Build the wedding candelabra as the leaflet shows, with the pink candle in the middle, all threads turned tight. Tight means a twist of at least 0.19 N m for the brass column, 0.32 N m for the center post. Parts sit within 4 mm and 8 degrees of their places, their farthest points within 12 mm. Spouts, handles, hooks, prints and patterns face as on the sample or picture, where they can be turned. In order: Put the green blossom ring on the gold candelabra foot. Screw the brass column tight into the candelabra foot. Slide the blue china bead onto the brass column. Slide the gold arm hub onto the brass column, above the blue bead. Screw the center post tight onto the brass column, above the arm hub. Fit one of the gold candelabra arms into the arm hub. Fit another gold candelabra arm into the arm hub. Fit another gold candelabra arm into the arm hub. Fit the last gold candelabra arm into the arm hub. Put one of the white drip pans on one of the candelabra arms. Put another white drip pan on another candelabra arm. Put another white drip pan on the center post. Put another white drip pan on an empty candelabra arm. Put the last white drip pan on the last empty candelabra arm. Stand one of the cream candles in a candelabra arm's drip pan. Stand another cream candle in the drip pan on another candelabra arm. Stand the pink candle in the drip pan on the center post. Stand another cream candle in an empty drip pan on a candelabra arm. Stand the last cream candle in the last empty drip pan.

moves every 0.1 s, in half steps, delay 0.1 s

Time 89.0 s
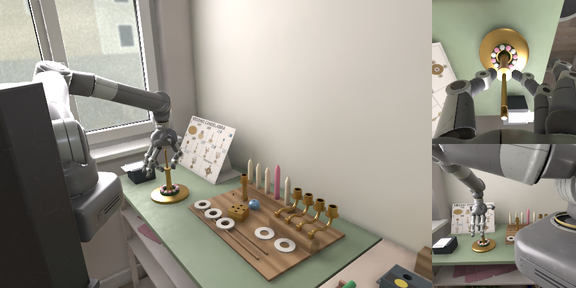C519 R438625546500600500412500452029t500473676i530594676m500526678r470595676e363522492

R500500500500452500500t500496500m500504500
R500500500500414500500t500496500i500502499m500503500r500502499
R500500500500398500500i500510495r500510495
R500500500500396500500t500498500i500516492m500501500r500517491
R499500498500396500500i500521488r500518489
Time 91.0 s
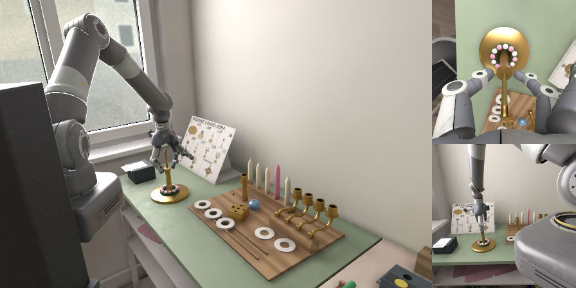C519 R438625546500600500561500579040t500467676i530624657m500531678r470622659e403489483

R499500498498396501500
R500498500500396500500
R501498502500398500500e535496491
R500500500498398501500
R500502500500396500500
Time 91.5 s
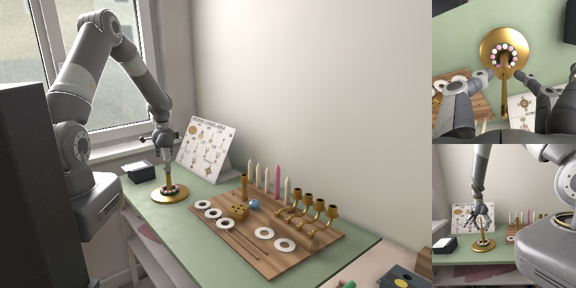C519 R438625546500600500466500594040t500467676i530624657m500531678r470622659e414487480

R502500499500396500500
R500500497500398500500
R500500500500398500500
R500500500500396500500
R500500500498396501500e532504494
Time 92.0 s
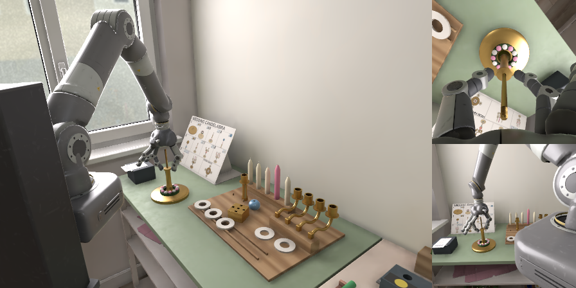C519 R438625546500600500403500522040t500467676i530624657m500531678r470622659e425486477

R500500500498398501500
R498500501500396500500t500504500m500496500r500503497
R500500500500396500500t500505500m500495500
R500500500500404500500m500495500
R501500502501446502500t500505500m500495500
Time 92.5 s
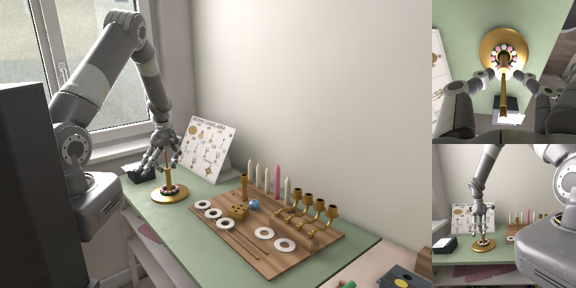C519 R438625546500600500429500429035t500470676i530624657m500528678r470621660e434488475

R500500500500488500500t500505500m500495500
R499500498500510500500t500504499i500500501m500492498r500503497
R500500500500518500500t500516494i500497503m500474490r500500499
R500504500500526500500t500527488i500493506m500459479r500497503
R500508500500538500500t500531486i500493506m500455475r500494505
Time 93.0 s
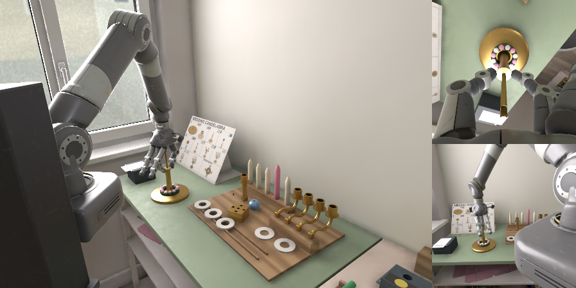C519 R438625546500600500443500418028t500473676i530624658m500524678r470620661e436488474

R500508500500562500500t500531486i500492506m500454475r500494505
R500506500500586500500i500492506r500493505
R502506499500596500500i500492506r500495504
R503506492498600501500i500492505m500455476r500496503
R504506489498600501500i500492505
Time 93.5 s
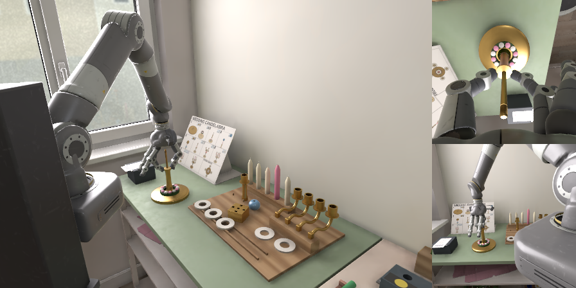C519 R437626548500600501406501466024t500475675i530612667m500522677r470611668e430488476

R502506487498600501500i500492505m500458477e459496511
R498504486498598501500i500492505m500460477e457496511
R494504484497598500500e461498507
R491504487498598501500t500528487i500497501m500465479e464500507
R491500492500596500500t500523490m500475486
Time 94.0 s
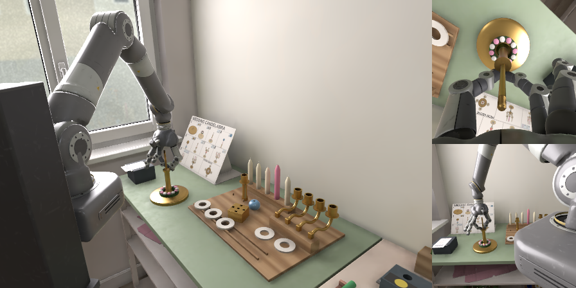C519 R439626547500600500416500554000t500485672i530600675m500502669r470608670e421487479

R495500497500596500500i500499500
R490500498498596501500t500497504i500526482m500510508r500516487
R490500498498592501500m500509508
R487502500500558500500t500499502m500506506
R490502501500520500500t500502501m500500502
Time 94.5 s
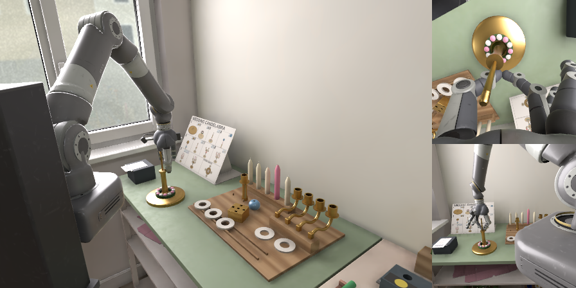C519 R439626546500600500490500599001t500484675i530618663m500508676r470617664e412488481

R492504499t500504500m500496500
Rt500504501m500497500
R498498501500500500500t500504500
Rt500504500
Rt500505498i500500501m500492497
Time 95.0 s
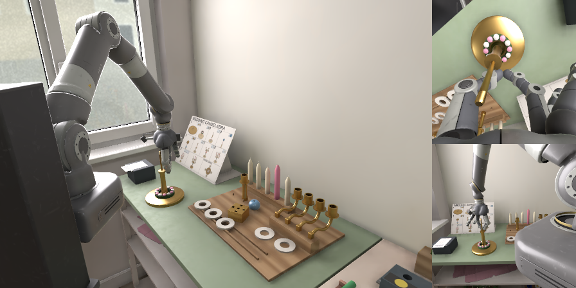C519 R439626546500600500498500600000t500486676i530624657m500508678r470620661e411488481

Rt500516492i500495505m500474486r500501499
Rt500527485i500493506m500460473r500497502
R500500500t500526486i500490508m500462475r500491507
R504500499t500518490i500489508m500471482r500488509
R507500499t500514492i500494504m500476485r500493505
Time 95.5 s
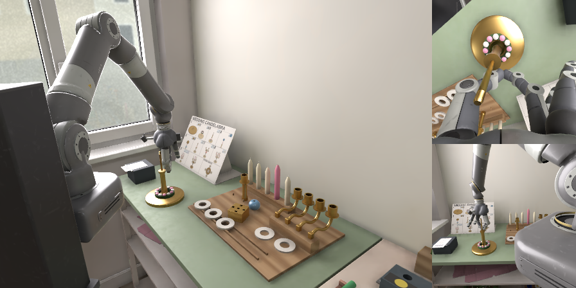C519 R439626546500600500498500600000t500489675i530615665m500505677r470613666e411488481

Rt500502496i500503498m500492493r500503498
Rt500483500i500510493m500517500r500513490
Rt500473501i500518486m500531502r500511491
Ri500513489r500508494
Rt500485501i500509492r500507495
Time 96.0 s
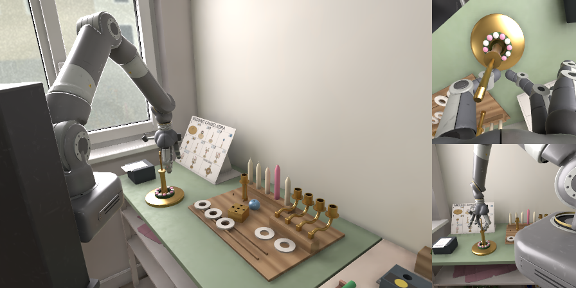C519 R440626546500600500498500600020t500476675i530616665m500519677r470614666e412488481

Rt500494500m500506500
R498500501t500499500m500501500r500505496
Ri500505496r500505496
Rm500499500r500505496
Ri500502498r500504496
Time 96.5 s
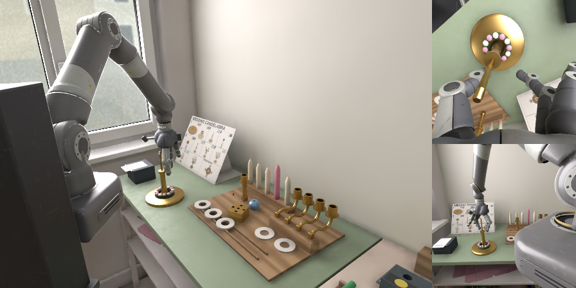C519 R440626547500600500498500600050t500462676i530622659m500536678r470621661e411488482

Rt500501500
Rm500499500
R500500494
R497498479
R491494468
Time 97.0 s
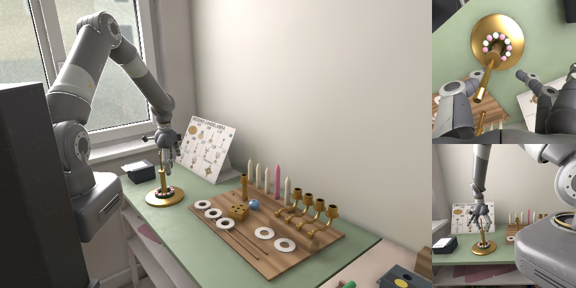C519 R440626546500600500498500600048t500463676i530624657m500535678r470624657e411488481

R479494473
R469498485
R466500495500500500500
R473500497
R486500499
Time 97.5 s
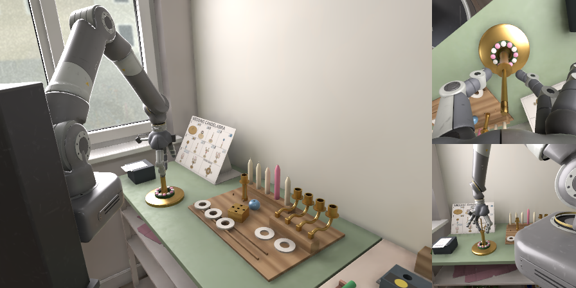C519 R434625541500600500498500600048t500463676i530624657m500535678r470624657e409484478

R497500500
hold
hold
R503498500t500504501m500495500
hold
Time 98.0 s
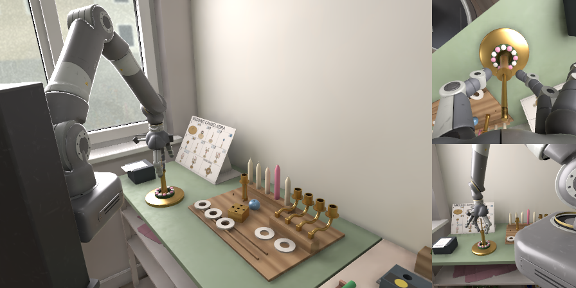C519 R432625540500600500498500600048t500463676i530624657m500534678r470624657e408484478

R503500500t500501500m500498499
Rt500507498i500497502m500489497r500497503
Rt500502500i500500499m500499500r500501500
Rt500501500
Rt500503500m500503501r500501499
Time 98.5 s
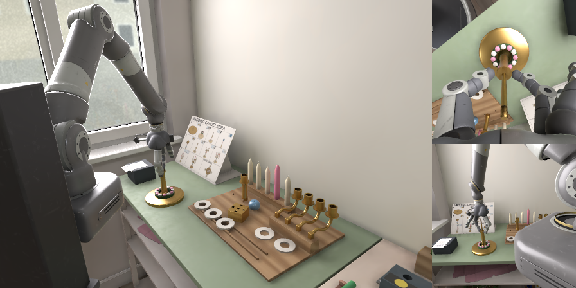C519 R433625541500600500498500600035t500469676i530623658m500527677r470625657e408484478

Rt500504500
Rt500504500i500501500
Rt500504500
Rt500504500
Rt500502499i500499501m500496499r500502498
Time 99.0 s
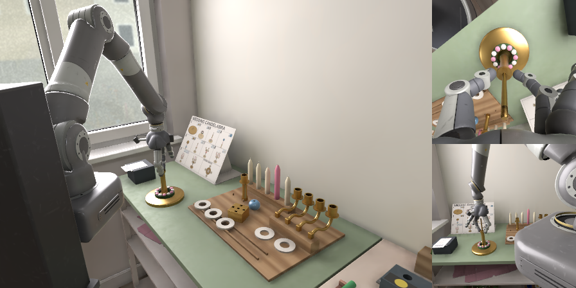C519 R433625540500600500498500600033t500473676i530625656m500529678r470623659e408484478

Rt500511496i500495505m500481494r500499501
Rt500522491i500493506m500466486r500496503
R500498500500502500500t500530486i500493506m500457477r500493506
R500498500500508500500i500492506m500458478r500492506
R500498500500516500500t500530486i500492506m500457477r500492506
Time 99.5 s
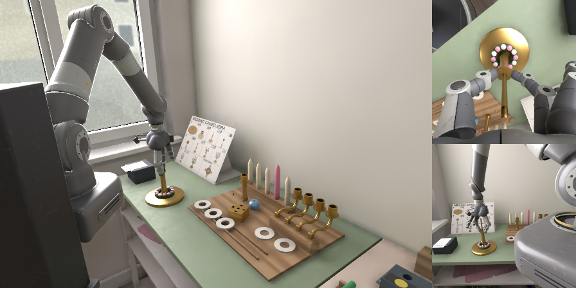C519 R433625540500600500500500600026t500475675i530618663m500524677r470618663e408484478

R500502500500526500500i500492506m500457478r500493505
R500506500500534500500i500492505r500498502
R500506500500538500500i500492505
R498506501500536500500i500493504r500501499
R498506501500524500500i500493504r500499501
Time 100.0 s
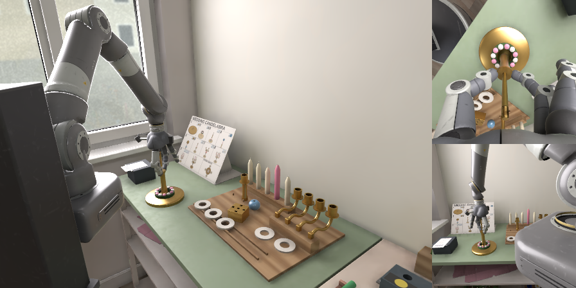C519 R433626540500600500525500597025t500476674i530606671m500524677r470608670e406484479

Rt500529487r500496502
hold
Ri500497501r500498501
R497506503500506500500r500496502
R497506503500526500500i500497501
R495508504500544500500i500496501
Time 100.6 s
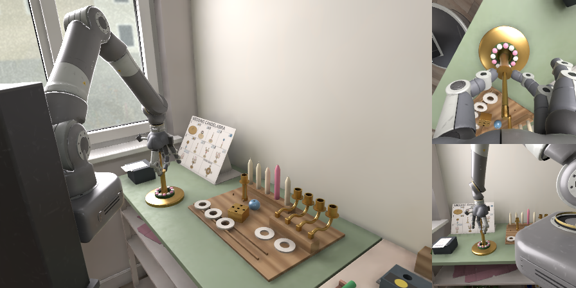C519 R433626540500600501532499595025t500476674i530598675m500524677r470604673e405485479

R493508504500534500500i500497501r500497501
R491506505
Rr500497501
Rr500496502
R497506503500508500500
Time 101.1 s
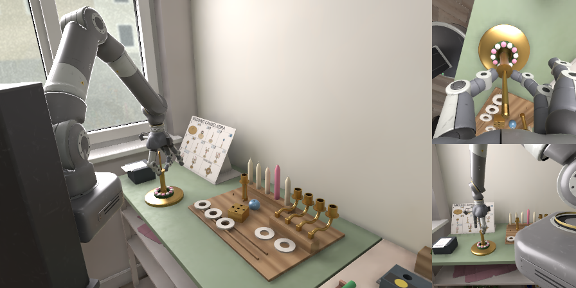C519 R433626540500600500551499586023t500476674i530594676m500523676r470598675e402485479

R497508503498546501500
R497508503500582500500
R494508505500562500500
hold
R497506505500504500500
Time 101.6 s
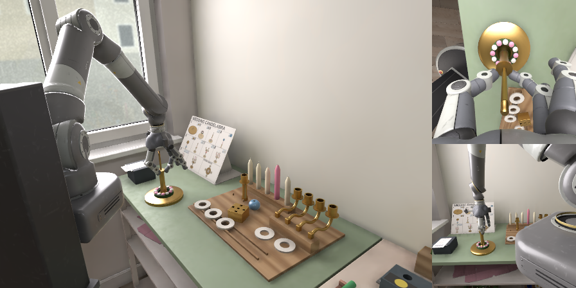C519 R433626540500600500581500559017t500478673i530594676m500519675r470595677e398487480

hold
R498506504500508500500
R498506504500548500500
R497508505500582500500
R494504511502560499500t500525489m500471483e465516509
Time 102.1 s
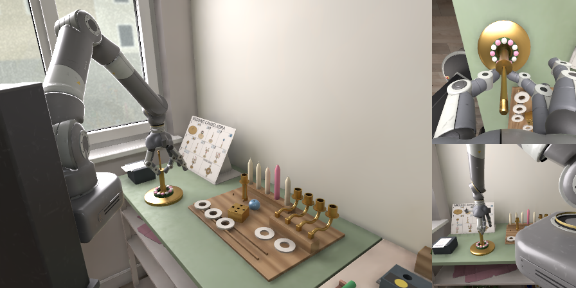C519 R434627539500600500589500545003t500483672i530594676m500509672r470595677e396488481

R498502504502522499500m500476487e483508504
Rt500522491
R501502507500500500500t500495505i500530481m500509508r500530480
Rt500496504
R500504506500504500500t500498503m500506506
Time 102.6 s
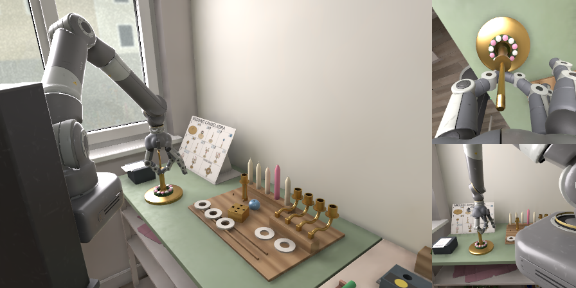C519 R433627540500600500598500519000t500487673i530602673m500505672r470602673e391489482

R500504506500524500500t500501501m500500502
R498504504500540500500t500503501m500496501
R500504506500528500500t500504500m500495500
Rt500504500
Rt500505500
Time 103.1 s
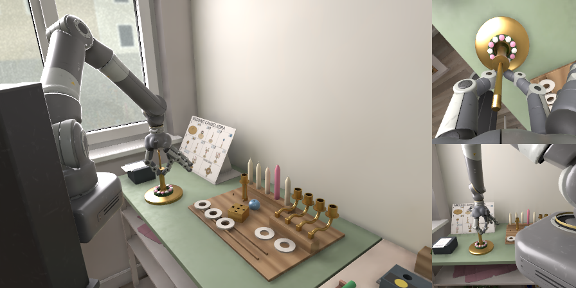C519 R432627539500600500600500500000t500486676i530624657m500508678r470624657e389490482

R501502502500500500500 B500500500
Rt500506497i500499500m500490495r500499501
Rt500518491i500494505m500472485r500495505
R503502503t500528484i500492506m500459472r500493506
Rt500530482i500492506m500457469r500493506
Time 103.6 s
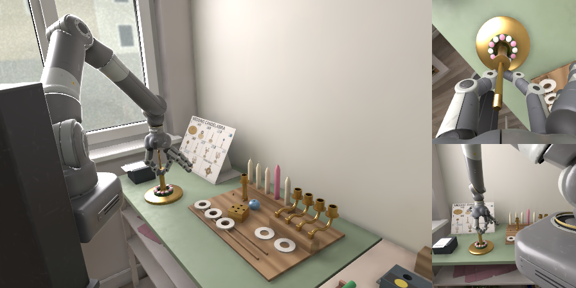C519 R432627539499600500600501500000t500488676i530622659m500505677r470623658e389490482

R504498502t500526484i500492506m500462473r500492506
R505482493t500521488i500492505m500470480r500492506
R504462483t500515492i500492505m500478487r500492506
R502440472t500508495i500492505m500486492r500492505
R501430465500498500500t500504497i500493504m500491495r500493504
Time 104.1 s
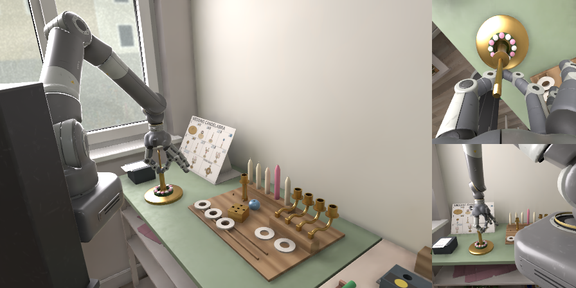C519 R432623538499600500600501500000t500488675i530609668m500505677r470611668e389487479

R511432467500488500500t500495499i500501500m500503499r500501499
R529442470497476500500t500477501i500512493m500526502r500513491
R552470474497458500500t500469501i500515490m500540502r500516489
R570500480498442501500t500470501i500515489m500535502r500514489
R575516480498436501500i500510492
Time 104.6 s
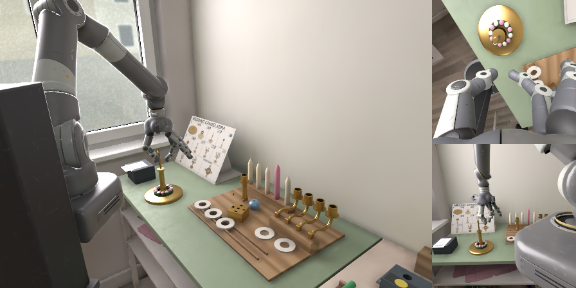C519 R439607529500600500598500518033t500470676i530615665m500527678r470617664e393476468

R577520479500436500500t500491500m500507500
R575522477500434500500t500497500m500501500
R577524479500434500500t500501500
R575524480500436500500t500501500m500499499
R575522480500436500500
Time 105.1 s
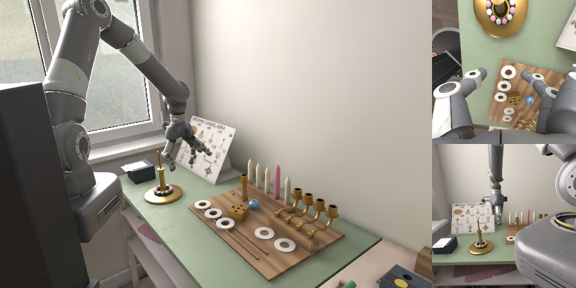C519 R460613523499600499569501573070t500453676i530625657m500545679r470624657e412477470

R577522479502436499500t500501500m500499500
R577522479502436499500
R577522479500436500500m500499500
R574524479500436500500t500501500
R575524480502436499500
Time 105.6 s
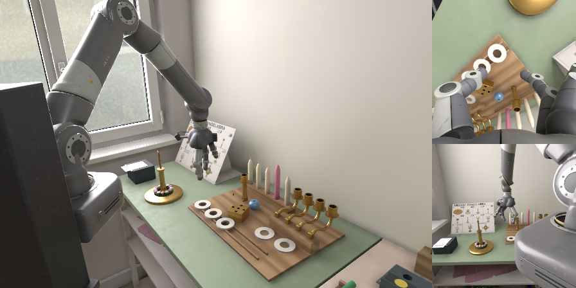C519 R481619518500600499513501599067t500453676i530625657m500544678r470624657e430481469

R577522479502436499500t500501500e560522490
R575522477500436500500
R574522479500436500500
R575522480502436499500
R575522480502436499500
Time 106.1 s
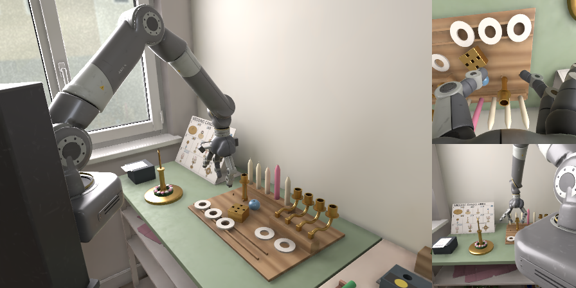C519 R502626512500600499453501588066t500454676i530625657m500544678r470624657e448488466

R575524480500436500500
R575526480500436500500
R572530480500438500500
R564534482502446499500
R544534486502462499500
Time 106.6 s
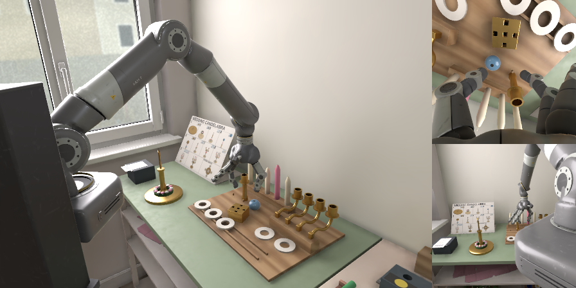C519 R522633507500600499411500545066t500454676i530625657m500544678r470624657e466498460

R523530493502480499500
R509516498500492500500
R502504499
hold
hold
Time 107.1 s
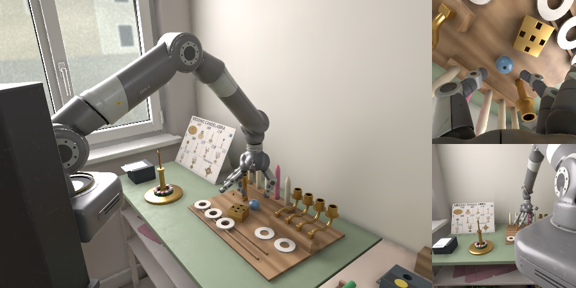C519 R529639505500600499404500526066t500454676i530625657m500544678r470624657e472504458

R497518500
R497536500
R499544498
R500542500
R499534498502500499500
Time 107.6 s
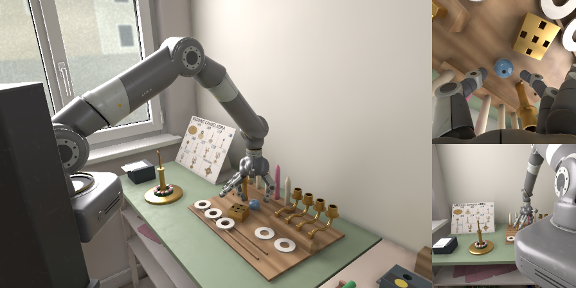C519 R529645505500600499404500527066t500454676i530625657m500544678r470624657e474508459

R500524500
R499512498
hold
R500500500
Rt500504500m500496500
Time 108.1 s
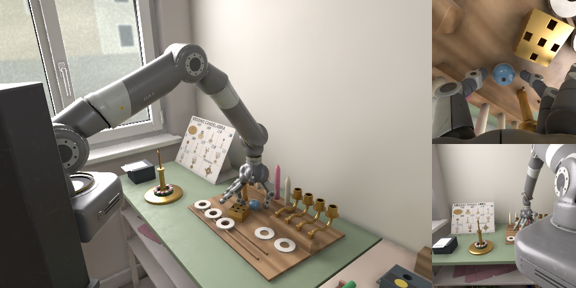C519 R528651504500600500404500527066t500454676i530625657m500544678r470624657e475512460

Rt500505500m500495500
Rt500505500m500495500
Rt500505500m500495500
Rt500505500m500495500
Rt500505500m500495500
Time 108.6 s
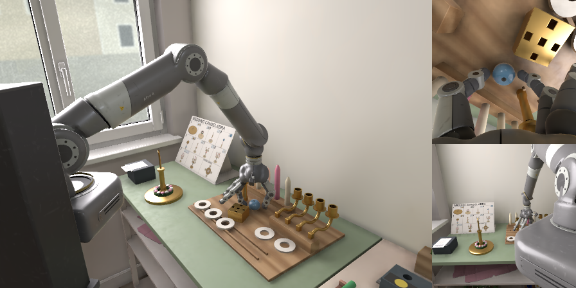C519 R529651504500600500404500527054t500460676i530625657m500537678r470624657e475512460

Rt500505500m500495500
Rt500505500m500495500
Rt500505500m500495500
Rt500501500m500498500
Rt500505499i500498501m500492498r500497502
Rt500509497i500494505m500485495r500493506
Rt500512496i500493506m500481494r500492506
Ri500492506m500483495r500492506
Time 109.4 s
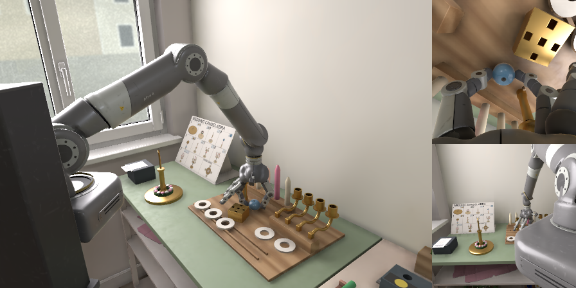C519 R529651504500600500404500527042t500465676i530622659m500531678r470621660e475512460

Rt500512497i500492506m500482495r500492506
Ri500492506r500492505
Ri500492505r500492505
R500496500i500492505r500492505
R497482500i500492505r500492505
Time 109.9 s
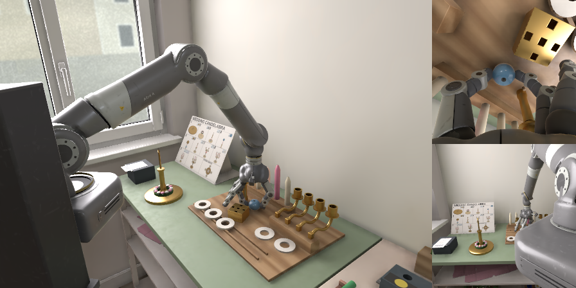C519 R529651504500600500404500527041t500466675i530610669m500531678r470608669e475512460

R496466501i500492505r500492505
R481446508r500492504
R459432517e459444504
R441424524
R433426529498500501500r500498501
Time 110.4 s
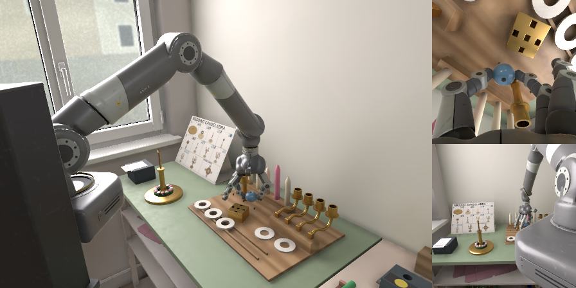C519 R524640506501600500404500527041t500466675i530599675m500531678r470597675e470503459

R428430530
R427432531
R425432533
R425432533498500501500
R425434533
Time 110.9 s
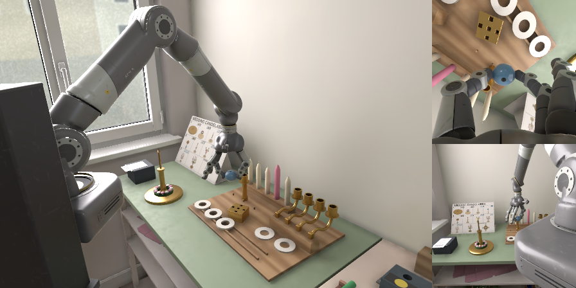C519 R504621515501600500404501527041t500466675i530599675m500531678r470595676e454487459

R424436531
R422438532498500501500
R418444533
R413450537498500501500
R411456537
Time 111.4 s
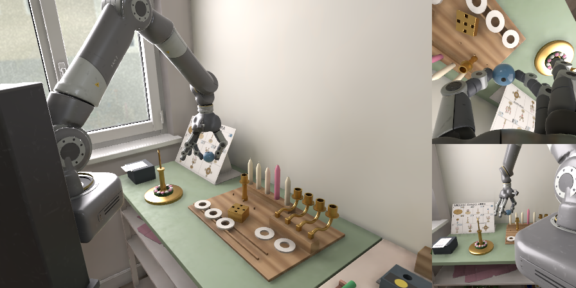C519 R483603523500600500404500527041t500466675i530599675m500531678r470595676e440476457

R411464537497500500500
R410470540
R406476541498500501500
R405480540
R405482540
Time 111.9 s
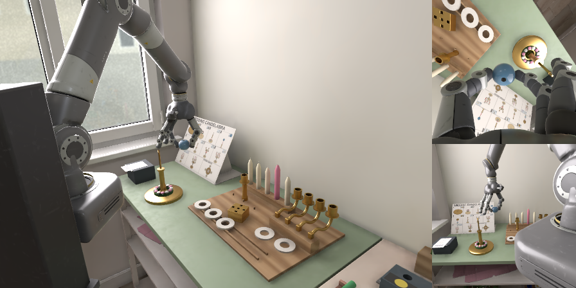C519 R457594534500600498404501527041t500466675i530599675m500531678r470595676e428472457

R405486540498500501500
R409496538
R422506535
R452518520
R481524508
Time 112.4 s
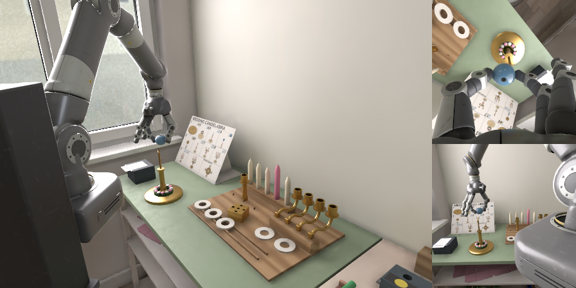C519 R433592545500600497404501527041t500466675i530599675m500531678r470595676e419473462

R498516501
R502506499
hold
R500500500
hold
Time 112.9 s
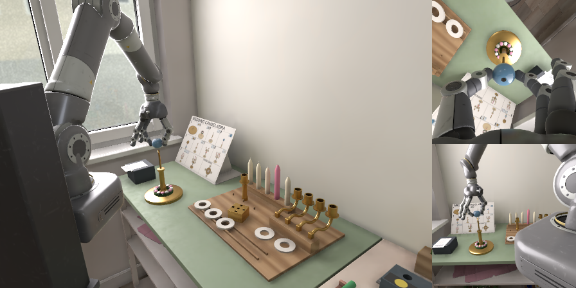C519 R430595546500600497404501527041t500466675i530599675m500531678r470595676e419474464

hold
R502508499
R500516497
R500516497
R500512500
R500510500
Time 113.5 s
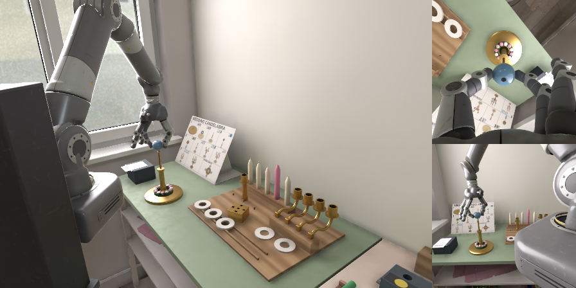C519 R430598545500600497404501527041t500466675i530599675m500531678r470595676e419475465

R500510500
hold
hold
hold
R500514500
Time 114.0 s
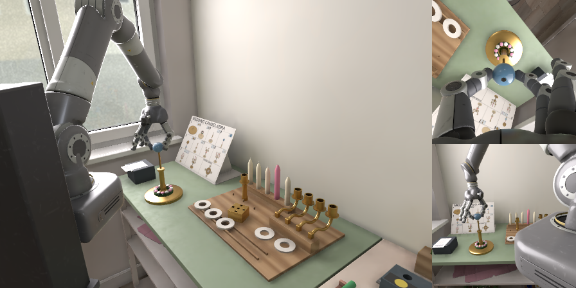C519 R430600545500600497404501527041t500466675i530599675m500531678r470595676e420476466

R500532500
R500542500e496514520
R499544498e495516522
R500544500e501518520
R500546500e504520520
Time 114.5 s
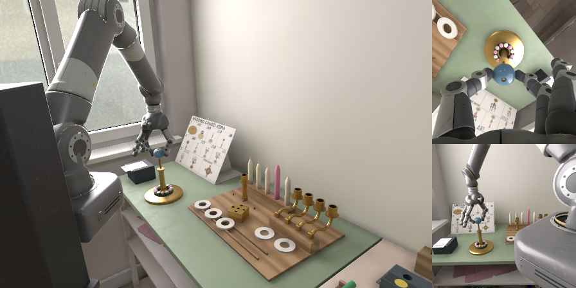C519 R430608546500600497404501527041t500466675i530599675m500531678r470595676e419479470

R500542500e506518519
R499538498e504516517
R500528500502500499500e502512511
R502518499t500509498m500487497
Rt500503499m500495499
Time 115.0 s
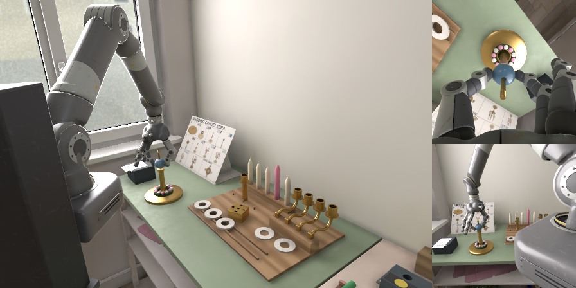C519 R430619546500600497404501527041t500466675i530599675m500531678r470595676e421484475

R499500498t500499500m500501500
R500500500t500498500m500502500
R500500500t500497500m500503500
Rt500496500m500504500
Rt500493500i500512492m500506500r500514492
